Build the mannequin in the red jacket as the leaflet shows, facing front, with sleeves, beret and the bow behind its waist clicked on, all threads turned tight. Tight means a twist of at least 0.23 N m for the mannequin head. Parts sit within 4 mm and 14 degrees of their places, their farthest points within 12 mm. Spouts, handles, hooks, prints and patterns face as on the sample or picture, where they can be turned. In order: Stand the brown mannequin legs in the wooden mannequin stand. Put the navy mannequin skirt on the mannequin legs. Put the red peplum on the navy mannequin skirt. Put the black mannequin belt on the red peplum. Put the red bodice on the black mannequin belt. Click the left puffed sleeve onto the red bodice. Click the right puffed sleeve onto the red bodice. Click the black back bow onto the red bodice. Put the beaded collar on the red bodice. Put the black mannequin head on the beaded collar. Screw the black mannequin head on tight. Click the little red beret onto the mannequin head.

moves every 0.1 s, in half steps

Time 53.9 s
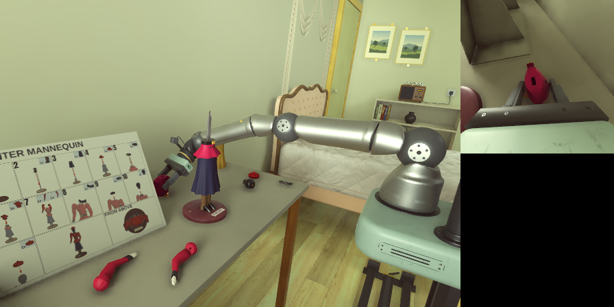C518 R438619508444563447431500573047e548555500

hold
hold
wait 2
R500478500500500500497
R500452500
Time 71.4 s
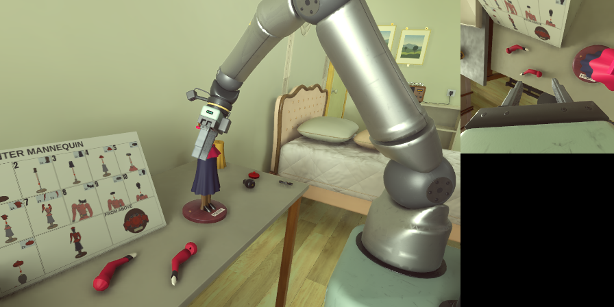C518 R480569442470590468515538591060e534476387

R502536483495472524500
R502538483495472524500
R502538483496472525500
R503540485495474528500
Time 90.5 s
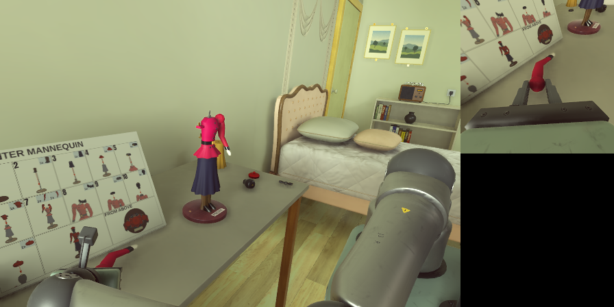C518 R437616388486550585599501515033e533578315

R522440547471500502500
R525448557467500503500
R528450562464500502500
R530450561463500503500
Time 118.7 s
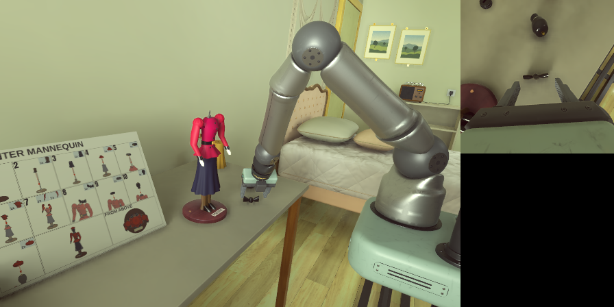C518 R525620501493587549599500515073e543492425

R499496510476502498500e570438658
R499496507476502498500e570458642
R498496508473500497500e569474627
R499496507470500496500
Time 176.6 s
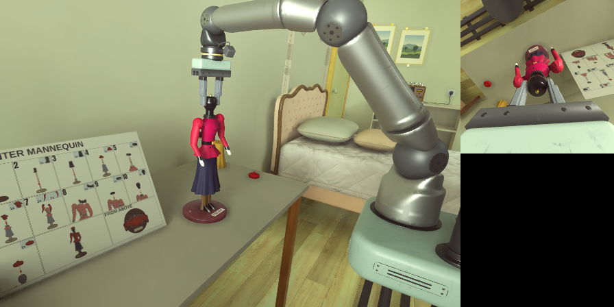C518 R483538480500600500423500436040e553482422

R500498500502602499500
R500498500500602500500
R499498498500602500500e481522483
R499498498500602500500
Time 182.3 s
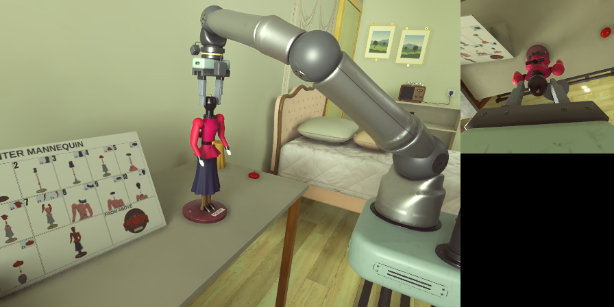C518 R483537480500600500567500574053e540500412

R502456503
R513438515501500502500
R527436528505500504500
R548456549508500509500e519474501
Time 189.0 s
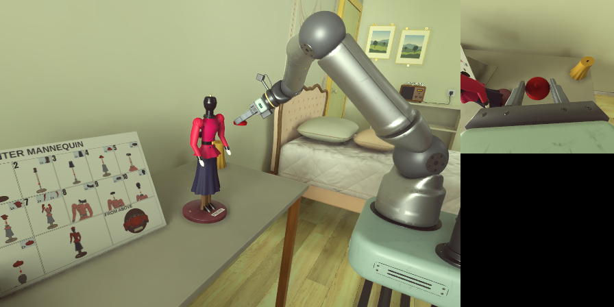C518 R506556528426563524531500595050e547488431

R463428429500486500500e538464442
R462432428500486500500e538470442
R461434426500486500500e538474444
R459436422498486501500e536480445
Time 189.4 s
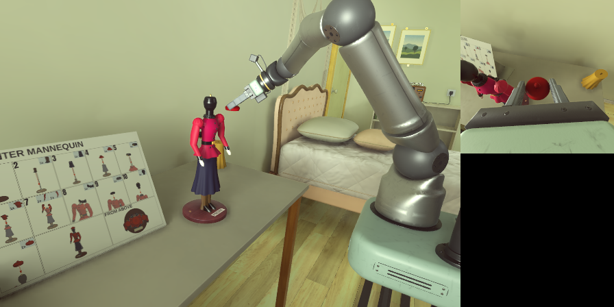C518 R498541512424563516521500598050e555481417

R458440421498486501500e535484448
R459444420500486500500e533488449
R458444418500486500500e530490451
R458446418500486500500e527494455
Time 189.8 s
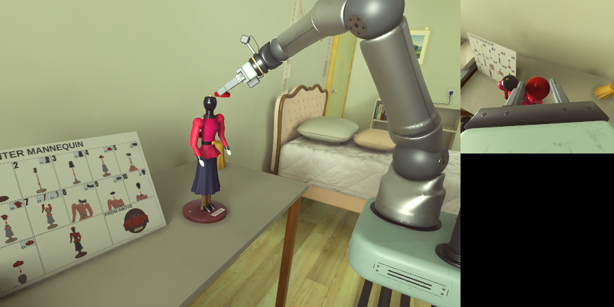C518 R488528494423563508510500599050e563478406

R458448421500486500500e524498461
R464462431500488500500e519500469
R471480445498490501500e511502475
R484502468499494503500
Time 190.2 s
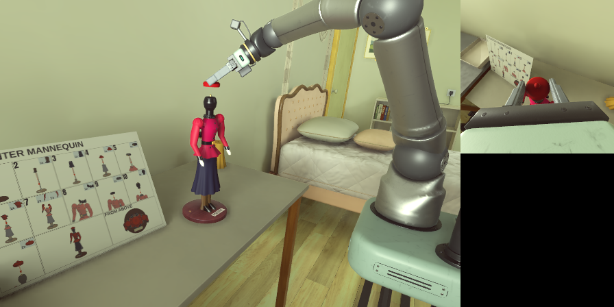C518 R482521481423563502503501600050e567479399

R494520490
R500518500
hold
hold
hold
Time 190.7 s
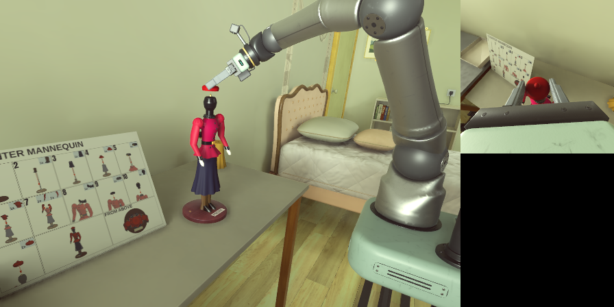C518 R481524480422563501502500600050e566479398

R500504500500500500504
R500508500
R500512500
R500514500
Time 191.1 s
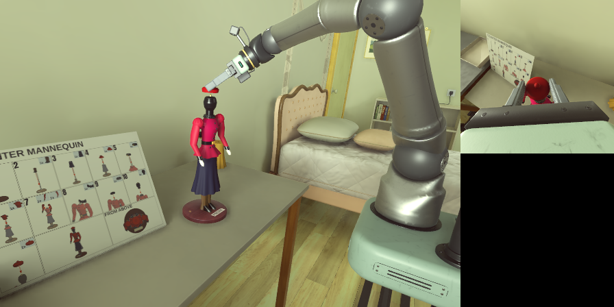C518 R481526480422563501502501600050e566479398

R500512500
R500510500
hold
hold
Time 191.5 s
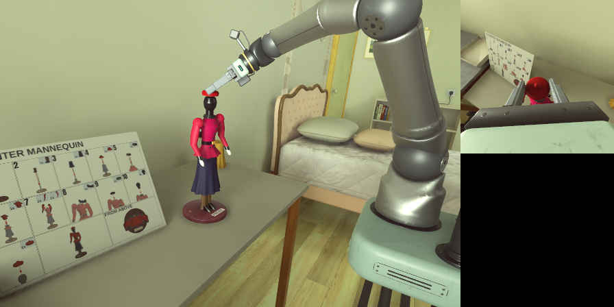C518 R481528480422563501502500600050e566479398

hold
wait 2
R498510501
R498520501
R499526498
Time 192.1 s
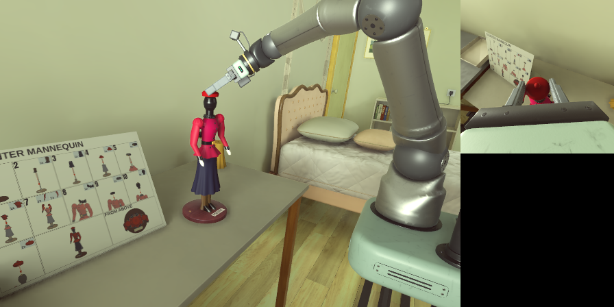C518 R481528480421562501502500600050e566479398

R497534499
R497538499
R497538499
R497536499
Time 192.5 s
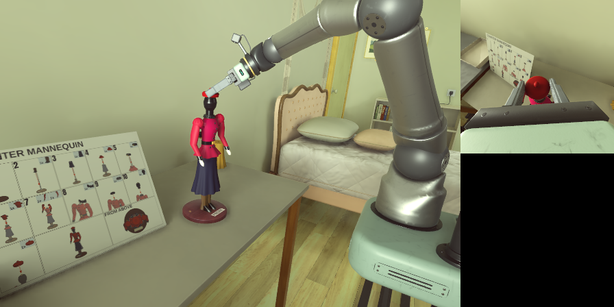C518 R481530480420560501502500600051e566479399

hold
hold
hold
hold
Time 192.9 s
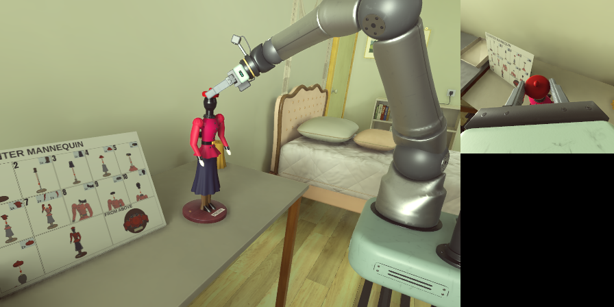C518 R481531480420560501502500600050e566479399

R497534499e482514496
R497542499
R497540499
hold
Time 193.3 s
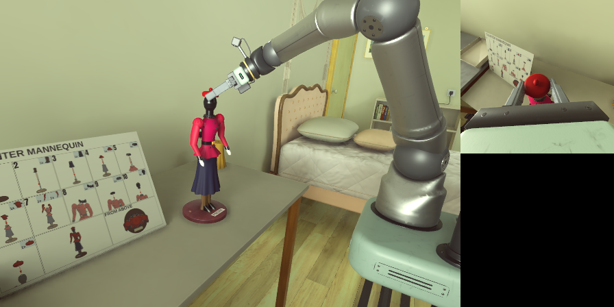C518 R481532480420560501502500600051e565480398

hold
hold
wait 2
R497516499
R497504499
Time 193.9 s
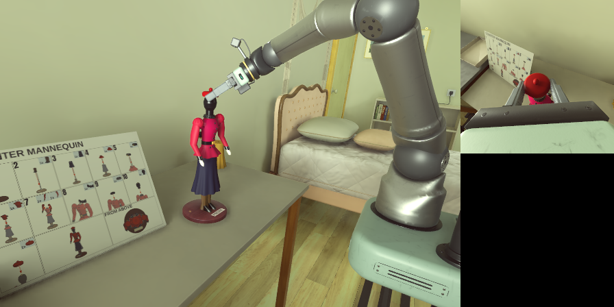C518 R481533480421561501502500600050e565480398

R497500499
R497496499
hold
hold
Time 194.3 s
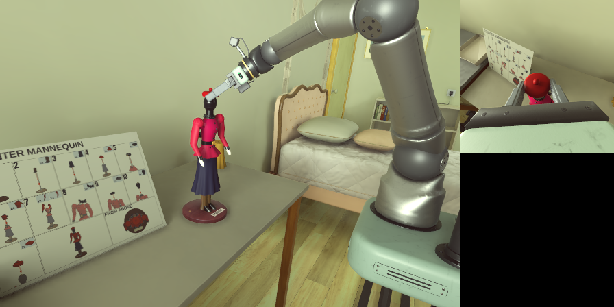C518 R482533480422563501502501600050e565480398

hold
R496498500
R496500500
hold
R496500500500500500500
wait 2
R496500500500500500514
hold
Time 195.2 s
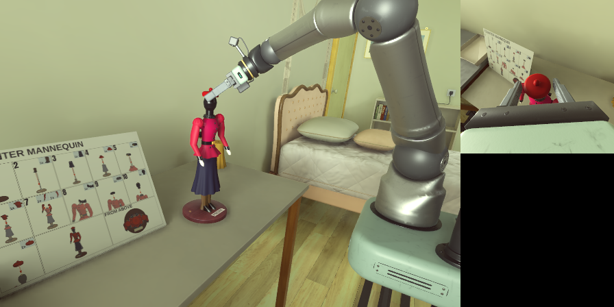C518 R481533480422563501502501600064e565480398

hold
hold
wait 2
R502502499500500500484
hold
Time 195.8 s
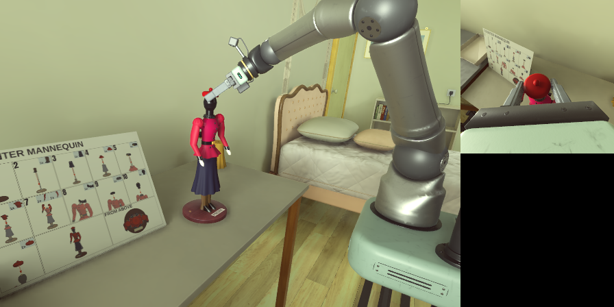C518 R481533480422563501502501600051e564480398

R500500500
hold
hold
hold
R500498500
R500494500
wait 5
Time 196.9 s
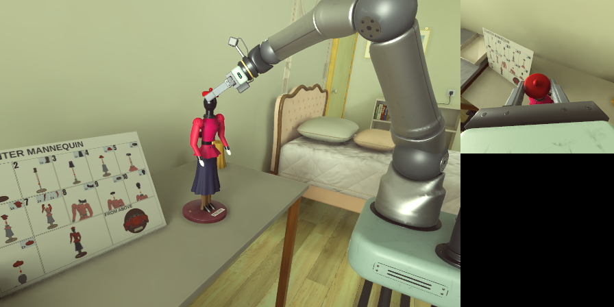C518 R481533480423563501502501600051e564480398

R500496500501500502514
R500500500
hold
hold
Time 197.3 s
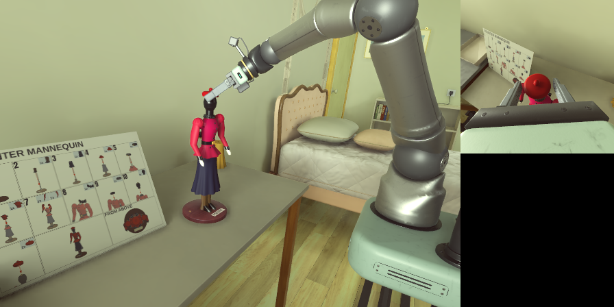C518 R481533480422563501502500600065e565480398

hold
R513490499
R531476499e520490491
R549464498e532484487
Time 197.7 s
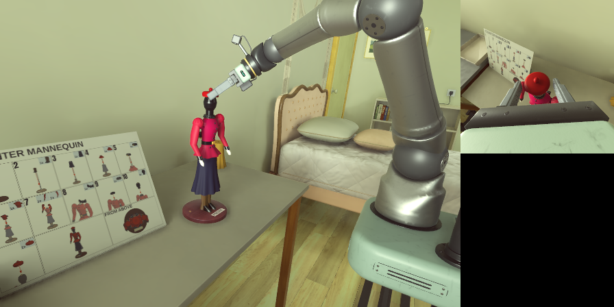C518 R484530480422563501502500600065e567479397

R561462498e541480486
R576472496e544482484
R585486496e541488479
R589496496e536492478
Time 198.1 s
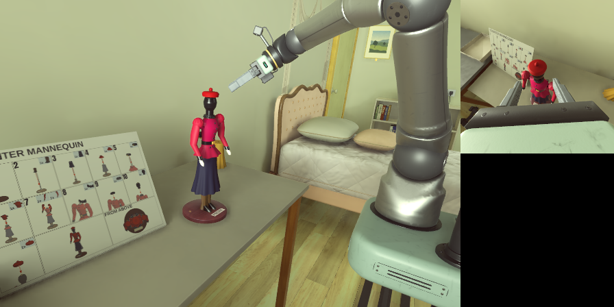C518 R500524479422563502502500600065e576475393

R591504495
R586506493
R575506495
R555506496
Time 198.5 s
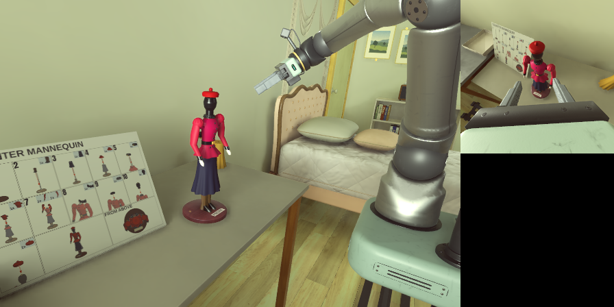C518 R519525478422563501502500600065e582475389

R535504497
R517502497
hold
hold
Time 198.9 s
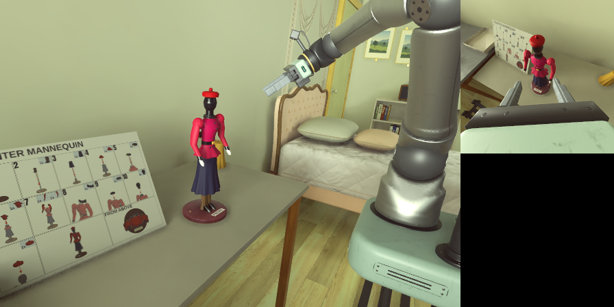C518 R524526477422563501502500600065e582475388

hold
hold
hold
hold
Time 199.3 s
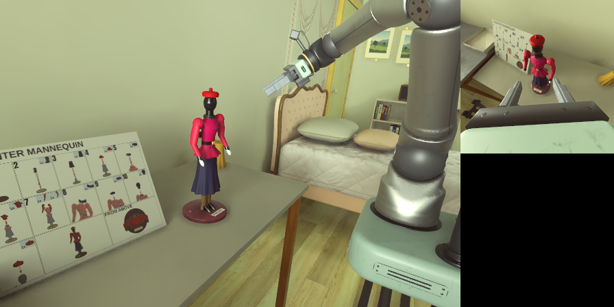C518 R523526477422563501502500600065e582475388

hold
hold
hold
hold
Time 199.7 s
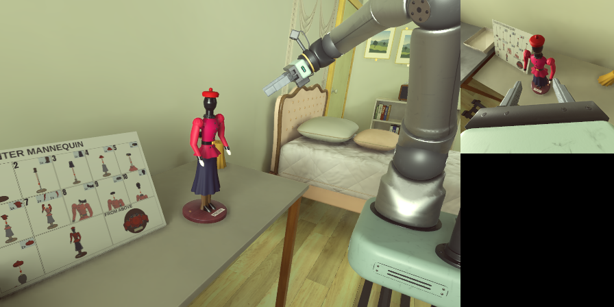C518 R523526477422563501502500600065e582475388

done
